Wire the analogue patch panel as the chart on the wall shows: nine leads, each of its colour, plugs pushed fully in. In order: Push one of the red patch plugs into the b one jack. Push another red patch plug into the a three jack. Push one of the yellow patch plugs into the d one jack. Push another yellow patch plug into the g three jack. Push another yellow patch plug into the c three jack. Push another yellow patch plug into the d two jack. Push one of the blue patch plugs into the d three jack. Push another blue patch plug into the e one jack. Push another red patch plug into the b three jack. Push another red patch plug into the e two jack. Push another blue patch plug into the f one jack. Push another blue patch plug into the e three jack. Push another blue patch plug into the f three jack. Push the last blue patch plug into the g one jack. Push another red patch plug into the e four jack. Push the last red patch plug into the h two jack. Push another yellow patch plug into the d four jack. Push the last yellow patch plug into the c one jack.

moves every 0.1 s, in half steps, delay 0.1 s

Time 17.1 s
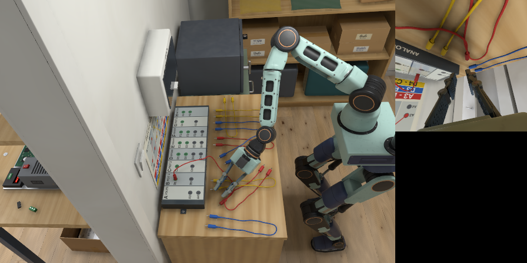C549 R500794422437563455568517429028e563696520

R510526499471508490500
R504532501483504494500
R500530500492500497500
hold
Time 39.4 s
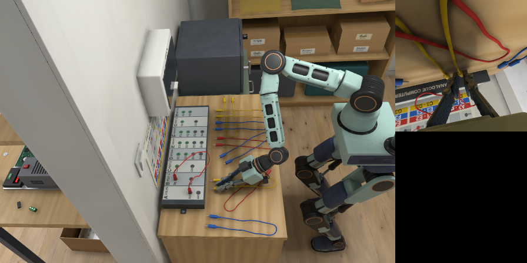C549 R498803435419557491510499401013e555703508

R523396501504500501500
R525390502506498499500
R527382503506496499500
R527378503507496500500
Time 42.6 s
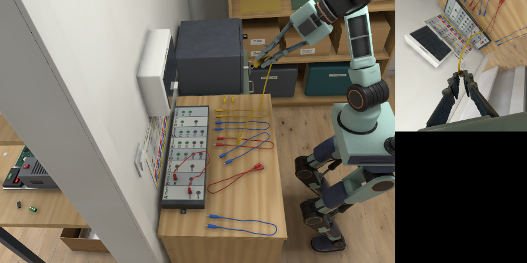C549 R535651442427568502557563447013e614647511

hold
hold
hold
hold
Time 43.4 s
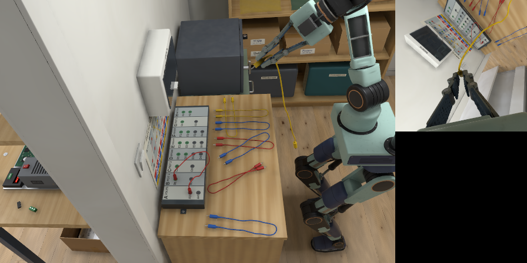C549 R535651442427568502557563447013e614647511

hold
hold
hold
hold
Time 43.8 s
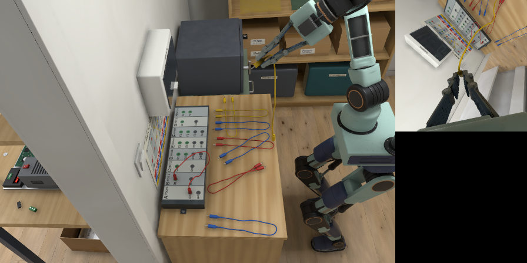C549 R535651442427568502557563447013e614647511

hold
hold
hold
hold
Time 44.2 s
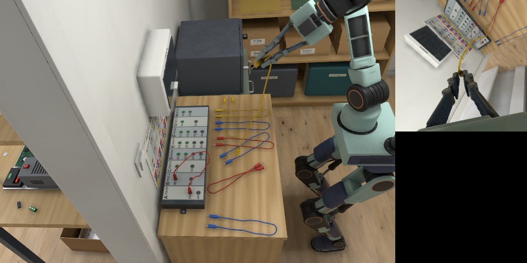C549 R535651442427568502557563447013e614647511

hold
hold
hold
hold
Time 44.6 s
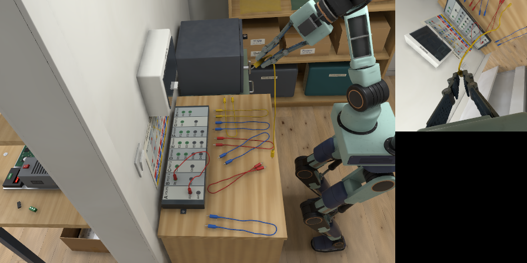C549 R535651442427568502557563447013e614647511

hold
hold
hold
hold
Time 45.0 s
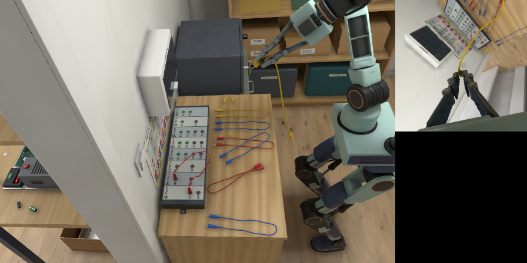C549 R535651442427568502557563447013e614647511

hold
hold
hold
hold
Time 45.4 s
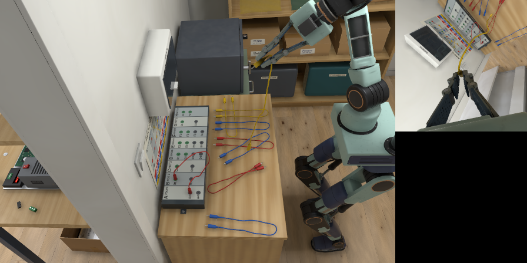C549 R535651442427568502557563447013e614647511

hold
hold
hold
hold
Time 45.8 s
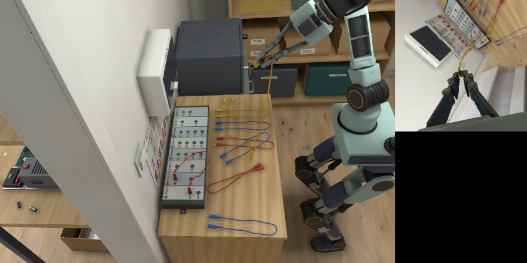C549 R535651442427568502557563447013e614647511

hold
hold
hold
hold
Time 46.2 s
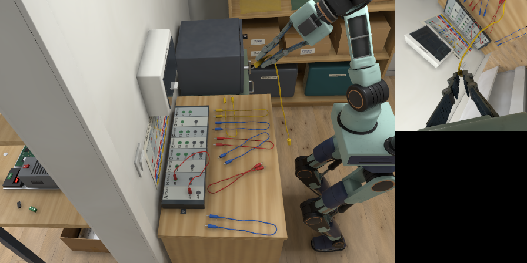C549 R535651442427568502557563447013e614647511

hold
hold
hold
hold
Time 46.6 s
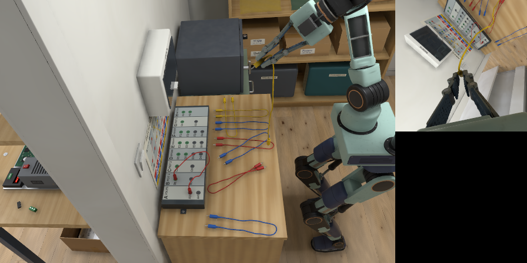C549 R535651442427568502557563447013e614647511

hold
hold
hold
hold
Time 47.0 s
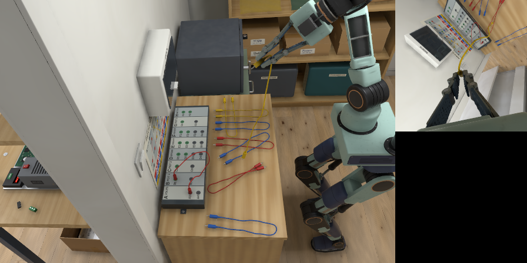C549 R535651442427568502557563447013e614647511

hold
hold
hold
hold
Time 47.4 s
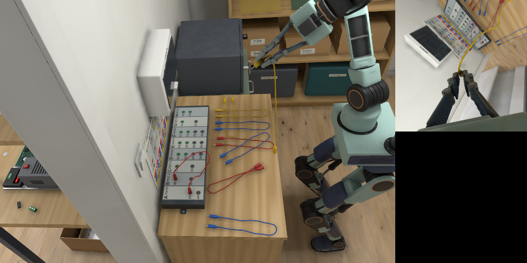C549 R535651442427568502557563447013e614647511

hold
hold
hold
hold
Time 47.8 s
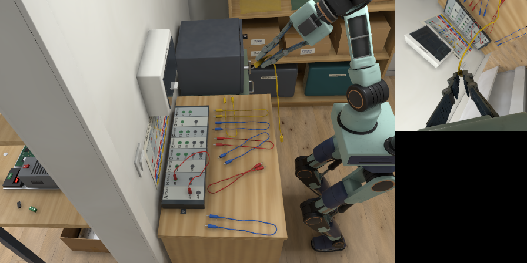C549 R535651442427568502557563447013e614647511

hold
hold
hold
hold
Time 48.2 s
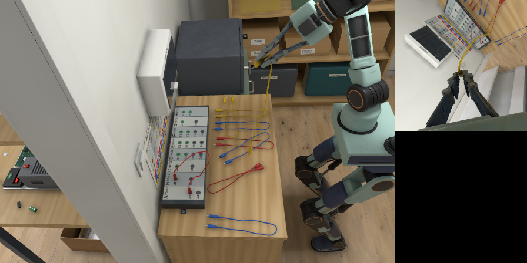C549 R535651442427568502557563447013e614647511

hold
hold
hold
hold
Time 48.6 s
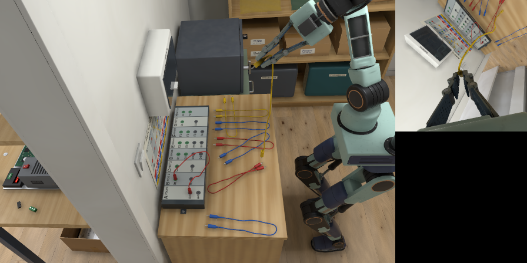C549 R535651442427568502557563447013e614647511

hold
hold
R494526506519484496500
R488554511540468493500
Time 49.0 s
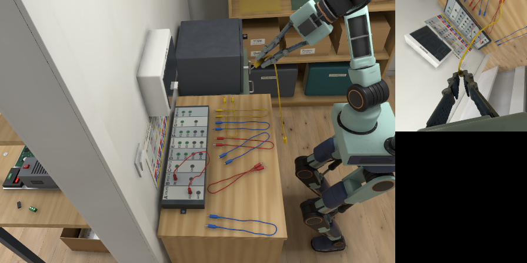C549 R535652442427568503558564449013e613647512

R481568514549462491500
R483574515548462488500
R479580517548460486500
R475584520548460486500
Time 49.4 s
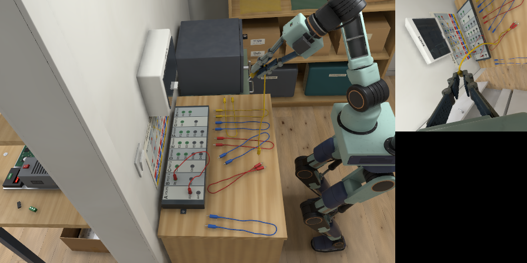C549 R530669446432573508573569498013e607651516

R470588521546460485500
R467592521546458485500e471520515
R461596523544458484500
R459596523540460483500
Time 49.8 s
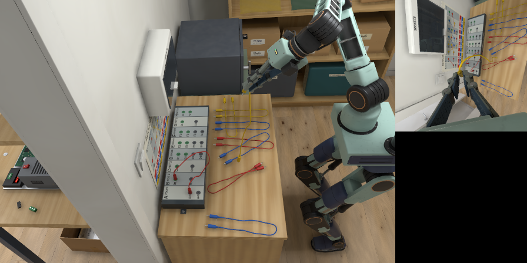C549 R523689451437577514574552543013e601656519

R452598522537460484500
R449598524537462484500
R444596523534464484500
R441596524531464485500
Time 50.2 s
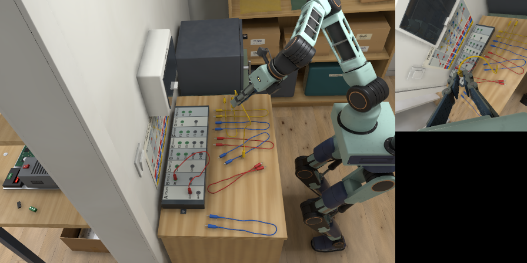C549 R512711456443580519562527574013e592662520

R438598526528466487500
R434596524525470488500e450546503
R431594522521474490500e445550500
R427592524517478492500e449550498
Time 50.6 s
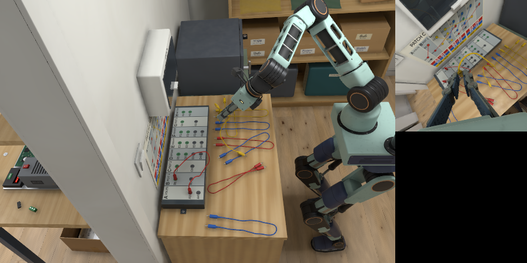C549 R498732461447582522545505589013e581671521

R423592526510488495500e452552500
R421592525e455556499
R417592525499500502500e456560498
R417590525e457562496
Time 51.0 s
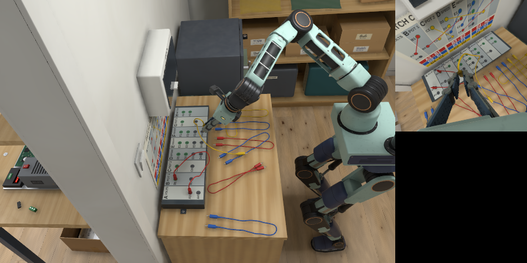C549 R483750466449583523540499592013e570683519

R414588525e457566493
R413586524e458568487
R418582523e463564483
R428578520e467560481
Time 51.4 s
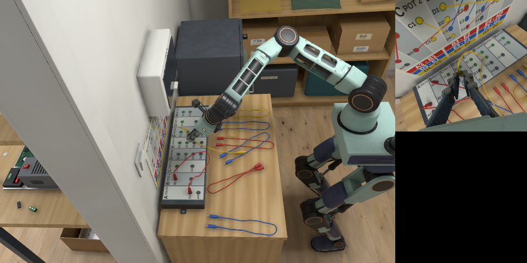C549 R463772472449583523540499592013e561698516

R444566513e475550484
R460560510e480546487
R478548507
R492534502
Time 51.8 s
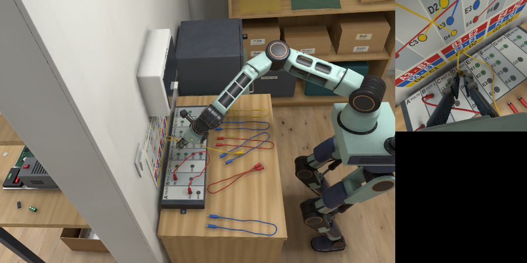C549 R454786474448582523540500592013e556707513

R499516502
R500506500
hold
hold
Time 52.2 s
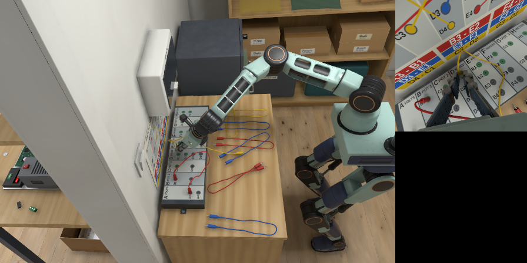C549 R454788474448582522540500592013e556708513

hold
hold
R497502501503496499500
R496506502506494499500
hold
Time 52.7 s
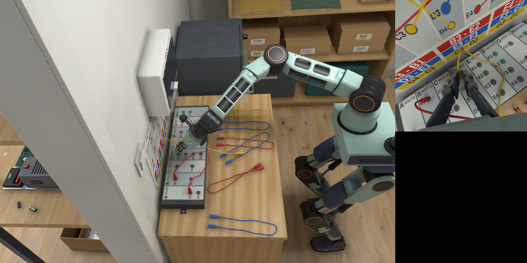C549 R454789474447582523538498593013e555709513

R499504502
hold
hold
hold
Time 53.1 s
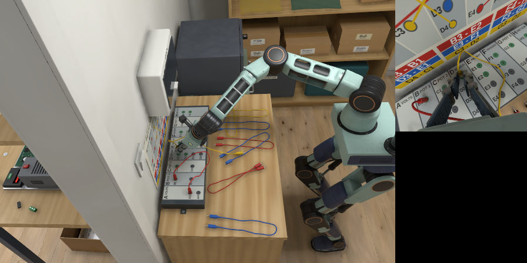C549 R454789474447582523537498593013e555709512

R502506501501498498500
R503512499
R501516498
R501516498
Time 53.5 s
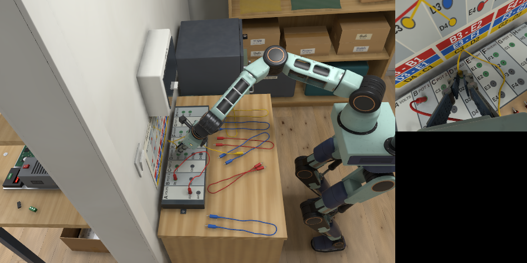C549 R454791474448582523536497593013e555710512

R503520499
R503526499
R503528499
R506530499498500496500
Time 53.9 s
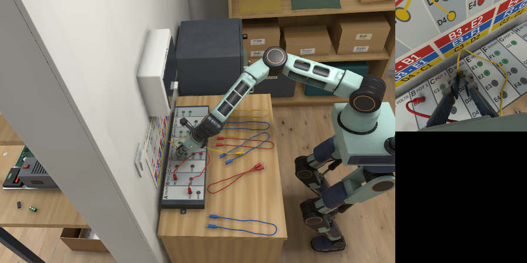C549 R454793474446581523537497593013e555711512

R506530499
hold
R503512499e497512501
R500504500
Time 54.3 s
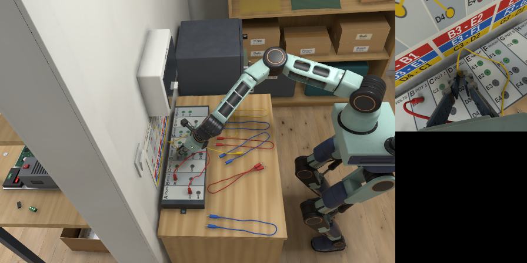C549 R454794474446581523537498593013e555711513

hold
R502504501501500498500
hold
hold
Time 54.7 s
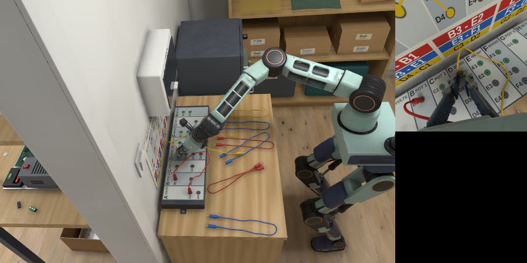C549 R454794474447582523536497593013e555712513

R502504501498500499515
hold
R502502501501500498500
hold
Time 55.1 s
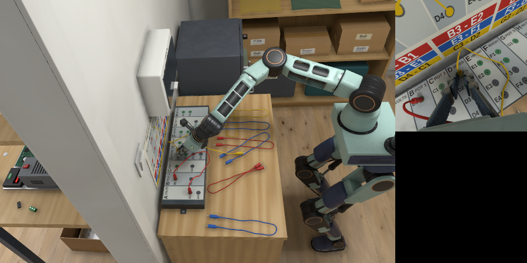C549 R454795474448582523536498593028e555712513

hold
hold
R504488498
R508466495
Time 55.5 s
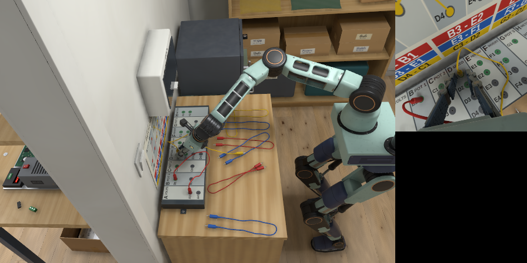C549 R455793474448582523536497593028e555711513

R519440493
R534420491e521450516
R557420489e529446526
R584438493e537444534
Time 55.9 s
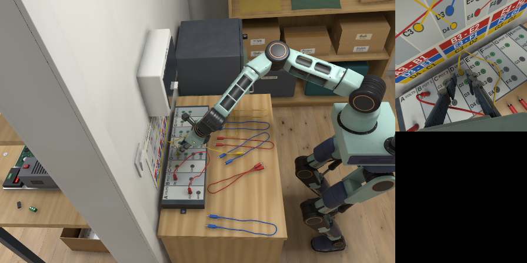C549 R460780472447582523536497593028e559701516

R603466496501500491500e539450535
R612492501501496479500e535464530
R613510502501494472500e530476527
R617520504502494468500e525484524
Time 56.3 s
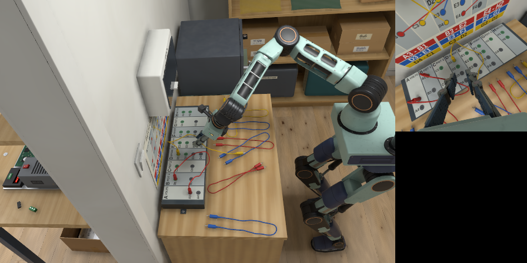C549 R485775472456587522533493594028e568692524

R615522503501494465500e521490523
R614524505501492462500e516498520
R613528507499490458500e513506520
R610532507497490453500e507518519
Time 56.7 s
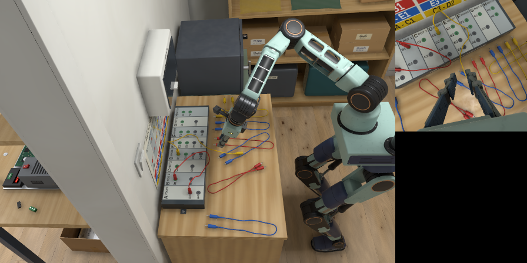C549 R507779472475595521526486596028e572691529

R599536510496488447500e496532514
R579536511494486443500e485546509
R556538513491484441500
R530538512488484442500
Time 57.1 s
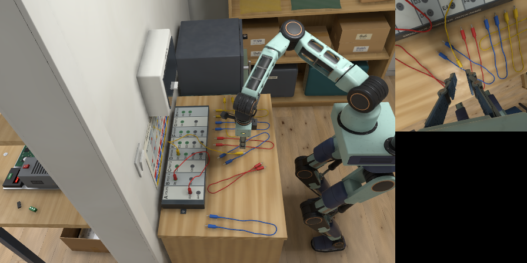C549 R526786475510598516510483598028e570699531

R506536513485486442500
R483534511485488447500
R466532509488490456500
R455532507489492466500e447556424
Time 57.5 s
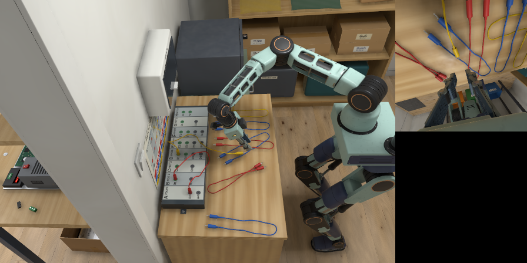C549 R524794477550586507494495600028e559715522

R452532504493494478500e458536425
R457528503e471524443
R473518501e487516472
R487508501
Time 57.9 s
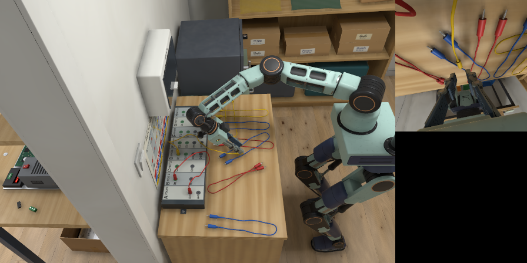C549 R516799478559580505491500600028e552722510

R496502499501500503500
hold
hold
R499514502
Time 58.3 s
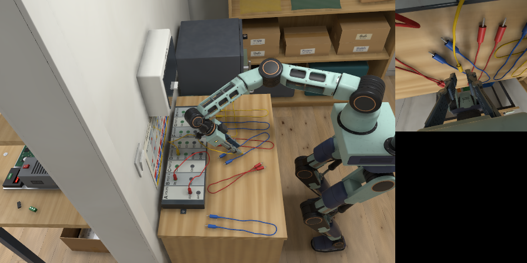C549 R516800478558581506491499600028e552722510

R497528501
R498530499
R498522499
R500514500
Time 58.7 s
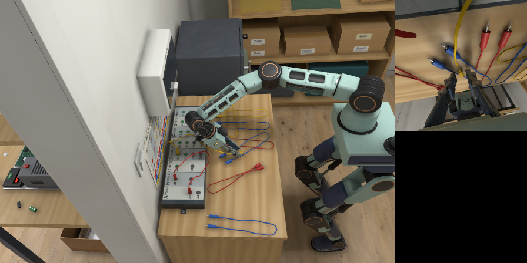C549 R515805478558581506491499600028e552725508

R500508500
hold
R500504500500500500472
hold
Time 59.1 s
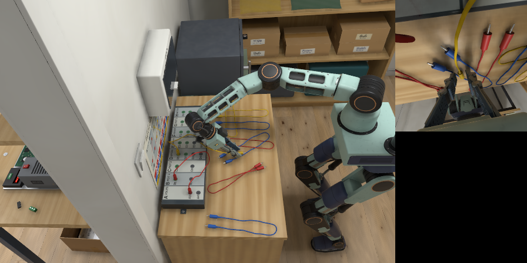C549 R515806478558581506491499600027e552726508

hold
hold
hold
hold
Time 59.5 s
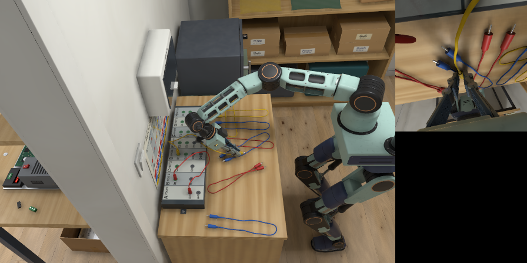C549 R515806478558581505491500600013e552726508

hold
hold
R501480503501500503500
R497458505498500506500
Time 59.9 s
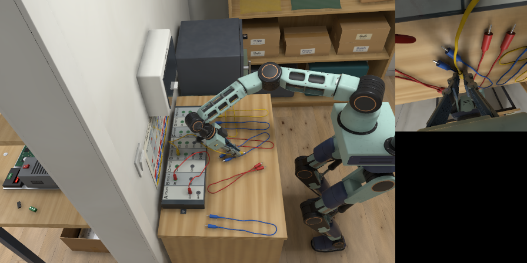C549 R515803478557582506491499600013e552724509

R487448516493498522500
R476452530488496537500
R462458547483496548500
R450464558481496555500
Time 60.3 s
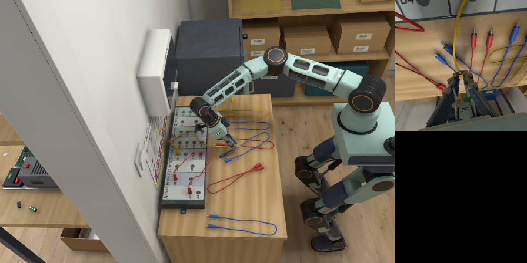C549 R509794486531595499487505599013e561712524

R443468565483496556500
R441470569484496557500
R440470570484496557500
R437470574486496558500
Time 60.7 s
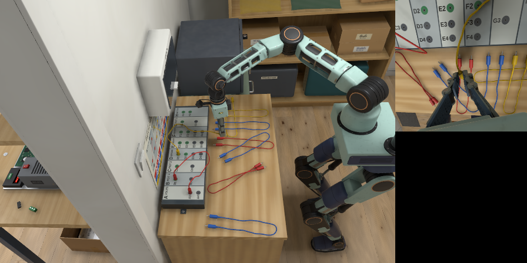C549 R496787501489599488481510598013e580707544

R436472573488496559500e590526571
R435472570489496560500e590540564
R438474569492496559500e586548554
R442478567493496558500e580562545
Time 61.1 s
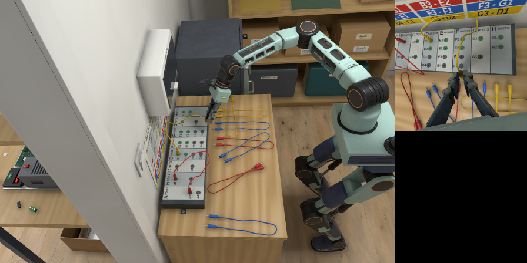C549 R483781516449584481474506596013e599714557

R450486558494498553500
R459498545495498547500e549522520
R471516529496500536500e526484508
R484534518497500522500e514498504
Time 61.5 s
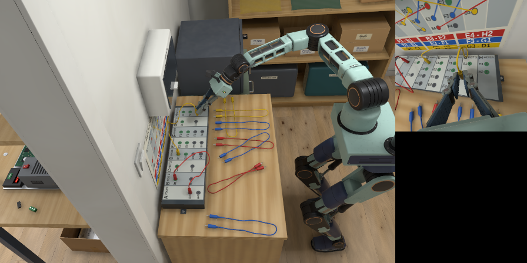C549 R475780524428566478472501596013e609719562

R495544508
R498540503499500502500
R500524500
hold
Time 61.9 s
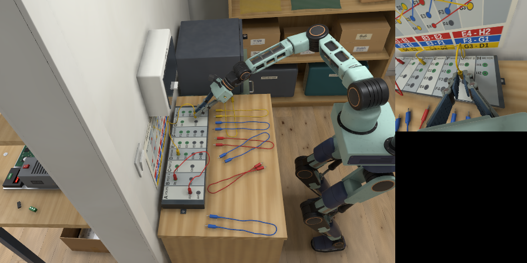C549 R475788525425562477471501596013e609723562

hold
hold
R498504499496504499500
R498508499492506497500
R498508499494506498500
